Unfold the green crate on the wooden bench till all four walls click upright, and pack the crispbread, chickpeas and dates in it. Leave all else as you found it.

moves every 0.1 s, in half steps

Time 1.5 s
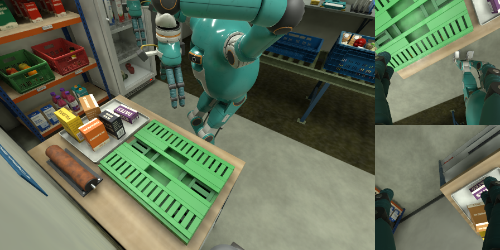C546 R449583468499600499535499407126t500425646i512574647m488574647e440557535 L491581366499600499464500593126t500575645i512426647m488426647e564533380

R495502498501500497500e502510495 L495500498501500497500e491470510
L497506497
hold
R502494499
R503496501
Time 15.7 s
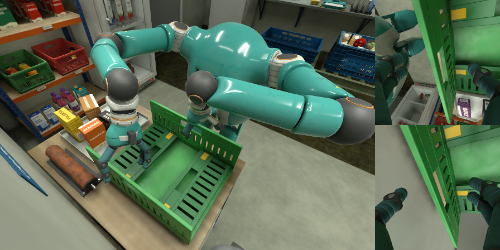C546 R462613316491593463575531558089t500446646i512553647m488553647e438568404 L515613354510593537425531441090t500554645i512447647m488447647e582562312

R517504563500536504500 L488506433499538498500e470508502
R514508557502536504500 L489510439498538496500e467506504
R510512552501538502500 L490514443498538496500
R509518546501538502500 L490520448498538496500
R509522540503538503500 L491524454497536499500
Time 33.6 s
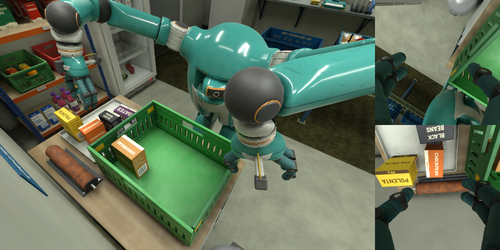C546 R417597368487598484578500437070t500456645i512543646m488543647e420552450 L544589301536593508409534523090t500554646i512447647m488447647e592535323

R492568506
R496580502500504500500e492520508
R500574500
R502556499
R503534501
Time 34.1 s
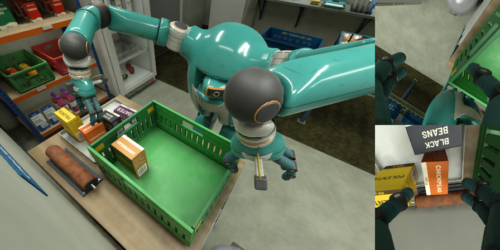C546 R417615369487598485576500435070t500456645i512543646m488543647e418558452 L544589301536593508409534523090t500554646i512447647m488447647e592535323

hold
hold
hold
R497522499500498500500t500504500i500496500m500496500
R496544500t500505500i500495500m500495500
R496554502t500505500i500495500
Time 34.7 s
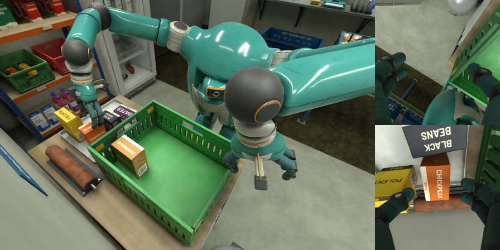C546 R416620369487598484576500436065t500458645i512540646m488540647e417560452 L544589301536593508409534523090t500554646i512447647m488447647e592535323

R498554501t500501500i500499500m500499500
R500552500t500505500i500496500m500496500
R500544500t500502500i500498500m500498500
R501526502t500506499i500495499m500495499
Rt500499500i500499500m500499500
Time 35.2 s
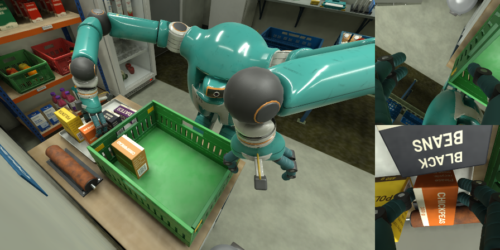C546 R416632369487598484577500436056t500463645i512536646m488536647e416565451 L544589301536593508409534523090t500554646i512447647m488447647e592535323

R500500500t500499500i500501500
hold
Rt500504500i500496500m500496500
Rm500495500
Rt500505500m500495500
Rt500505500i500495500m500495500
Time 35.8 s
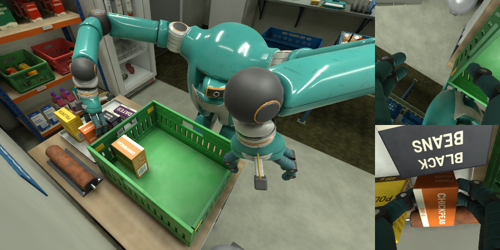C546 R416632369487598484576500436049t500466645i512532646m488532647e416565452 L544589301536593508409534523090t500554646i512447647m488447647e592535323

Rt500505500i500495500m500495500
Rt500500501m500495500
Rt500501500i500500501m500499500
Rt500505499i500497500m500497499
Rt500510498i500495499m500494499
Rt500512497i500492498m500492498
R500496500m500492498
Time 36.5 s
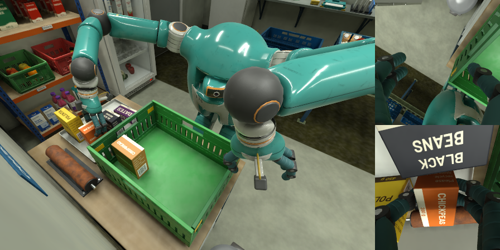C546 R416632369487598484576500436042t500470645i512529647m488529647e416565452 L544589301536593508409534523090t500554646i512447647m488447647e592535323

R500474500t500512497i500491498m500490498
R499444498
R499414498e509460505
R500394500m500491498
R501386502
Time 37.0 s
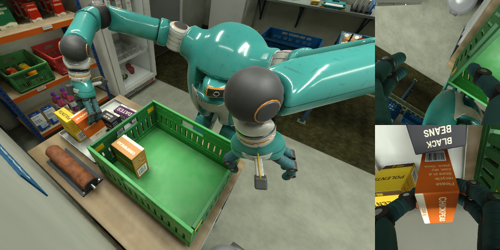C546 R416612369487598484576500436042t500470645i512529647m488529647e417558452 L544589301536593508409534523090t500554646i512447647m488447647e592535323

R500388500
R502396499
R502410499
R500446500
R500480500
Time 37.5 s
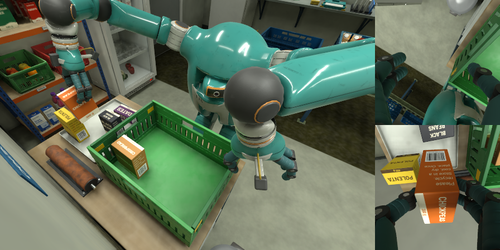C546 R416591369487598484576500436042t500470645i512529647m488529647e420551451 L544589301536593508409534523090t500554646i512447647m488447647e592535323

hold
hold
R515486500
R532474499500498500500
R562474497e509480492
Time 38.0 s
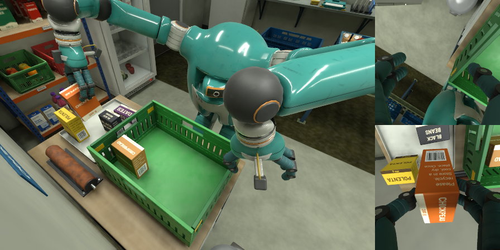C546 R419589369487598484577500436042t500470645i512529647m488529647e420550450 L544589301536593508409534523090t500554646i512447647m488447647e592535323

R585482495500498500500e511480484
R597488497500498500500e512480482
R601494495500498500500e513482475
R603496496500496500500e514484468
R601498495e517482464
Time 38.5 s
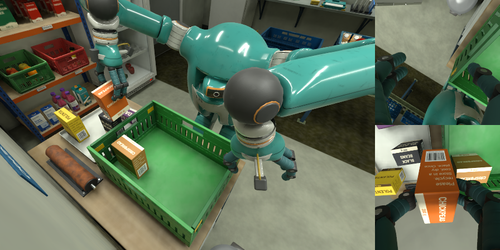C546 R444587367487598484578500438042t500470645i512529647m488529647e424545444 L544589301536593508409534523090t500554646i512447647m488447647e592535323

R601500497500498500500
R601506495500498500500
R599518496499496498500
R592534497
R577554497502498499500e518504453
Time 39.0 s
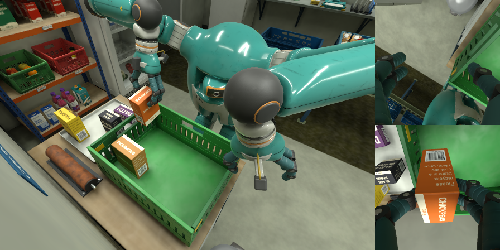C546 R473592365487598483580500440042t500470645i512529647m488529647e429542431 L544589301536593508409534523090t500554646i512447647m488447647e592535323

R562572497e513514455
R537588499500498500500e504530465
R518596501e492538477
R504598500e487546481
R500592500e490546482
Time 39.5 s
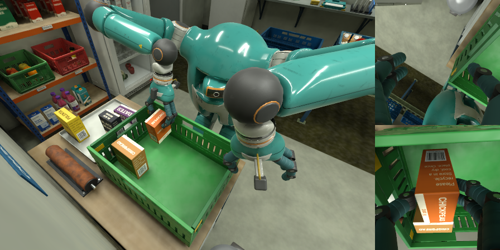C546 R480618365487598484580500440042t500470645i512529647m488529647e430550422 L544589301536593508409534523090t500554646i512447647m488447647e592535323

R501578502e494538485
R501562502e495530489
R500544500e495524493
R500530500e498518495
R500514500e499506498
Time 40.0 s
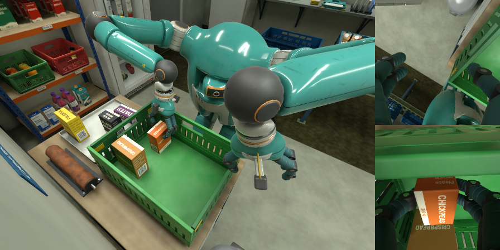C546 R480631365487598483580500441042t500470645i512529647m488528646e429558419 L544589301536593508409534523090t500554646i512447647m488447647e592535323

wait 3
Rt500506499i500496499m500495499
Rt500499500i500499500m500499500
R500498500t500498500i500502500m500501500
R500494500t500497500i500503500m500503500
R500472500t500497500i500504500m500504500
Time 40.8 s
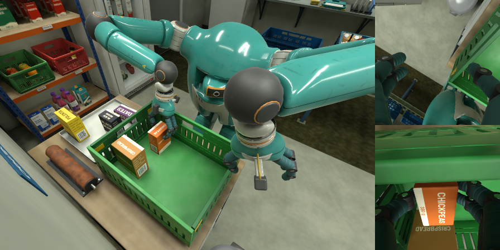C546 R480631365487598483580500441046t500467646i512531647m488530647e429558419 L544589301536593508409534523090t500554646i512447647m488447647e592535323

R498446501499502498500t500493500i500508500m500509500
R493426505499506498500t500486500i500515500m500515500
R487416510501512497500
R478416519501522497500
R466424528501530497500e493458549
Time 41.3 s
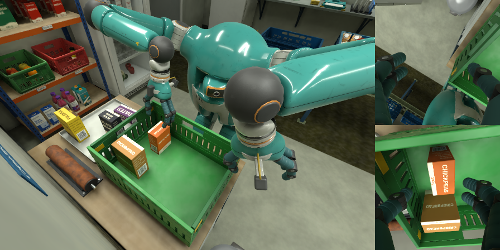C546 R477612367488598484575499433074t500454646i512545647m488545647e428549426 L544589301536593508409534523090t500554646i512447647m488447647e592535323

R462440534502534495500
R461458537502536495500m500501500
R460472537502538495500
R459482536502538495500
R461488535502538495500
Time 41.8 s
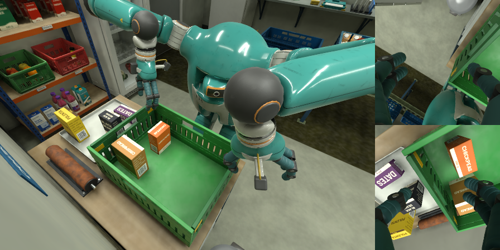C546 R468601376488599489551496414076t500453646i512546647m488546647e425544440 L544589301536593508409534523090t500554646i512447647m488447647e592535323

R461492535502538495500
R459496536502538495500
R459500536502538495500
R461500535502538495500e492502552
R461502537502536495500e494504551
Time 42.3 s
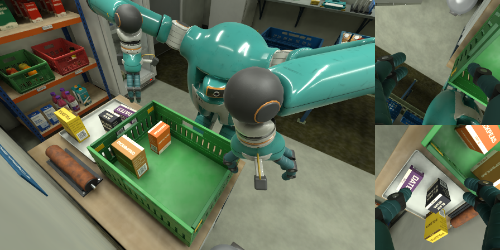C546 R456600387491599494514496401076t500453646i512546647m488546647e422545454 L544589301536593508409534523090t500554646i512447647m488447647e592535323

R461504537502536495500e494508551
R459506536502538495500e496508550
R459512536502538495500
R461516535502536495500
R461528537502536495500
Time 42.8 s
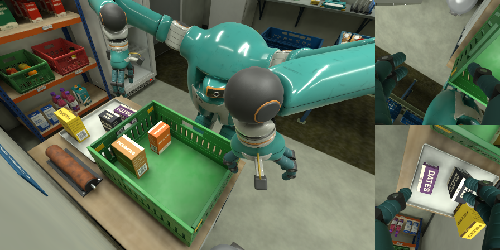C546 R445602397496600498479497402076t500453646i512546647m488546647e421548468 L544589301536593508409534523090t500554646i512447647m488447647e592535323

R461538535500536496500
R462556534500536496500
R465572531500532496500
R477582521501522497500
R486586513502514499500
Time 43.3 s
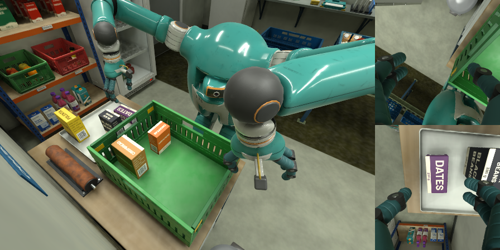C546 R436619406500600500451500413076t500453646i512546647m488546647e420555478 L544589301536593508409534523090t500554646i512447647m488447647e592535323

R493578505
R498562501
R500534500e498504495
Re500496500
hold
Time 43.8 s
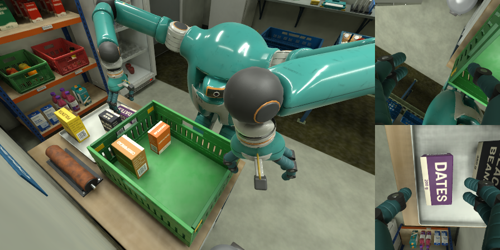C546 R435632406500600500449500414076t500453646i512546647m488546647e419557477 L544589301536593508409534523090t500554646i512447647m488447647e592535323

hold
R496518502t500504500i500496500m500496500
R493534503t500505500i500495500m500495500
R493544503499500498500
R495546502t500502500i500498500m500498500
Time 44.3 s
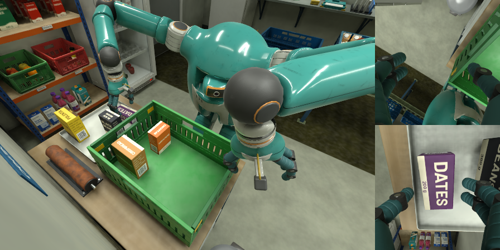C546 R434638407500600500449500414069t500457646i512542647m488542647e418559477 L544589301536593508409534523090t500554646i512447647m488447647e592535323

R498544501t500506500i500496500m500496500
R500536500t500502500i500498500m500498500
R500520500t500506500i500495500m500495500
Rt500498500i500501500m500501500
R500500500t500498500i500501500m500501500
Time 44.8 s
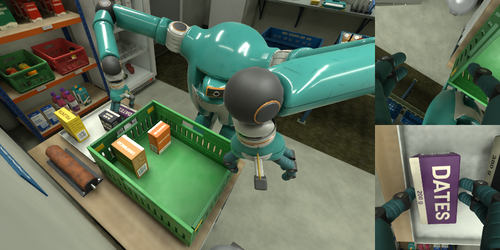C546 R434646407500600500449500414060t500461646i512539647m488539647e417562475 L544589301536593508409534523090t500554646i512447647m488447647e592535323

hold
Rt500505500i500495500m500495500
Rt500505500i500495500m500495500
Rt500505500i500495500m500495500
Rt500505500i500495500m500495500
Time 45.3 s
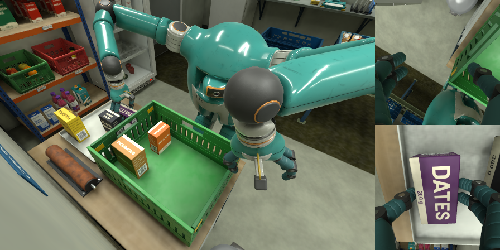C546 R434646407500600500449500414056t500463646i512536647m488536647e417562475 L544589301536593508409534523090t500554646i512447647m488447647e592535323

Rt500505500i500495500m500495500
Rt500501500i500495500m500495500
Rt500503499i500498499m500498499
Rt500507498i500496499m500495499
Rt500513497i500493498m500493498
Ri500492499m500492499
R500494500i500491499m500491499
R500474500
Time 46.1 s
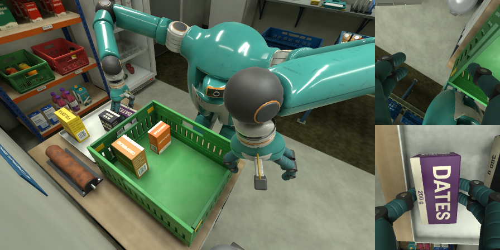C546 R434645407500600500449500414050t500466645i512533647m488533647e418562475 L544589301536593508409534523090t500554646i512447647m488447647e592535323

R500446500
R499418498
R500398500
R500390500
R500392500e513470510
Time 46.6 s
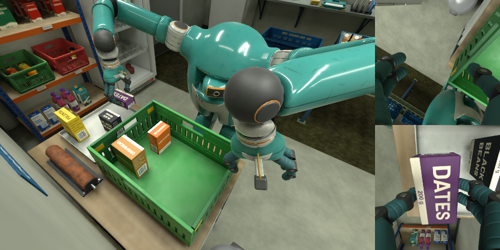C546 R434620407500600500449500414050t500466645i512533647m488533647e420556480 L544589301536593508409534523090t500554646i512447647m488447647e592535323

R499398498
R499410498
R500446500
hold
R500500500
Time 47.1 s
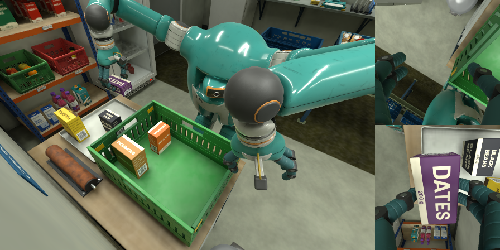C546 R434605407500600500449500414050t500466645i512533647m488533647e422552481 L544589301536593508409534523090t500554646i512447647m488447647e592535323

hold
hold
hold
R510486487
R522474471
R542474447501502502500
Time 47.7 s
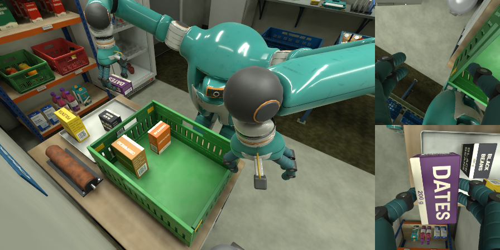C546 R436603404501600500449500414050t500466645i512533647m488533647e421551477 L544589301536593508409534523090t500554646i512447647m488447647e592535323

R556484428501504502500
R564490417500504500500e503476396
R567494414e510476397
R569498413498502501500e516480397
R568502416500504500500e522486396
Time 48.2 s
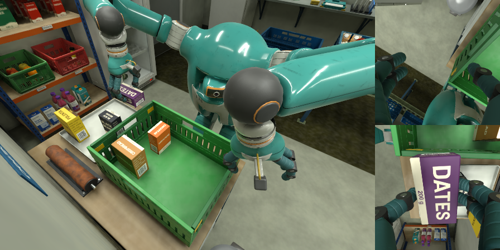C546 R453601382500600500446500416050t500466645i512533647m488533647e422545450 L544589301536593508409534523090t500554646i512447647m488447647e592535323

R567496414
R566498416500504500500
R568500416498504501500
R567500414497504499500
R567500414e555496412
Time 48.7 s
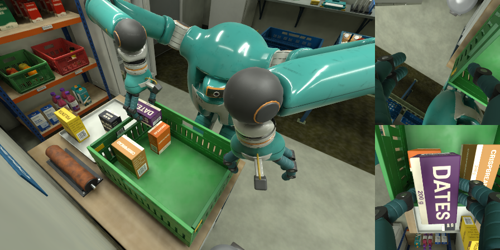C546 R469600361500600500444500417050t500466645i512533647m488533647e432544423 L544589301536593508409534523090t500554646i512447647m488447647e592535323

R568502416500502500500e563500415
R566510416498504501500e569504417
R563524420
R556546428498502501500
R546568441500502500500
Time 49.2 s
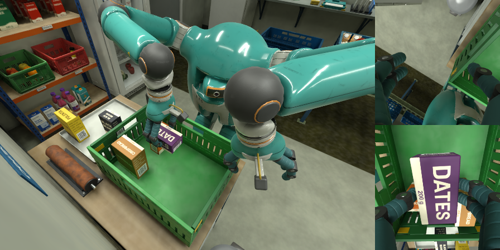C546 R488606337500600500441500419050t500466645i512533647m488533647e450547401 L544589301536593508409534523090t500554646i512447647m488447647e592535323

R532586460
R517598479497502499500e510548474
R506604493e499548483
R502602499e496550486
R501590502e496546491
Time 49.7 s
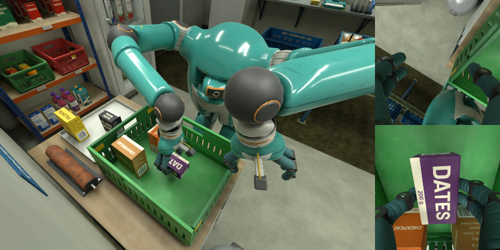C546 R492633331500600500440500420050t500466645i512533647m488533647e454561393 L544589301536593508409534523090t500554646i512447647m488447647e592535323

R500572500e499536492
R498550501e499526494
R499536503e500520496
R500514500
hold
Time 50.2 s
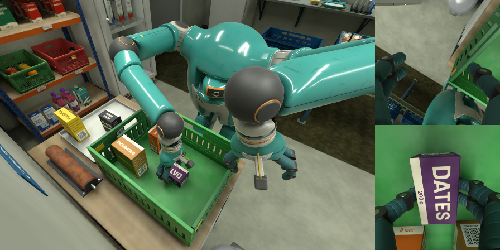C546 R492645331500600499440499420050t500466645i512533647m488533647e454567392 L544589301536593508409534523090t500554646i512447647m488447647e592535323

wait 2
Rt500508499i500493499m500493499
Rt500503500i500498500m500498500
R500500500t500499500i500501500m500501500
R500494500t500498500i500502500m500502500
R500474500t500497500i500503500m500503500
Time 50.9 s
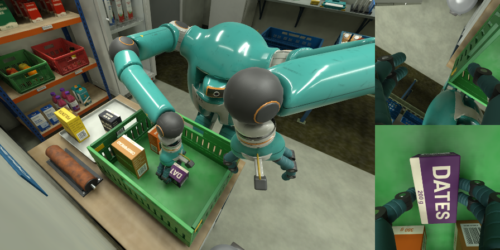C546 R492644331500600500440500420054t500464645i512535647m488535647e454567392 L544589301536593508409534523090t500554646i512447647m488447647e592535323

R500446500t500496500i500504500m500504500
R500420500t500488500i500512500m500512500
R500400500t500490500
R498394501i500508500e507442512
R496394502e510440513
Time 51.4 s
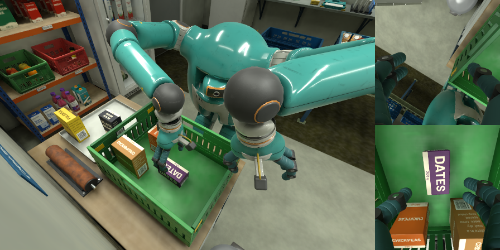C546 R492620331500600499440499420076t500453645i512546647m488546647e454556395 L544589301536593508409534523090t500554646i512447647m488447647e592535323

R486394508
R476400519
R457410532
R443430540
R446448537
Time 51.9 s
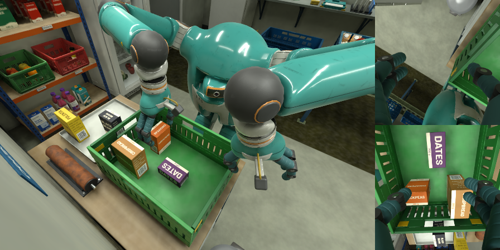C546 R482597338500600499440499420077t500453645i512546647m488547647e449544404 L544589301536593508409534523090t500554646i512447647m488447647e592535323

R460464528e476478535
R479480516
hold
hold
hold
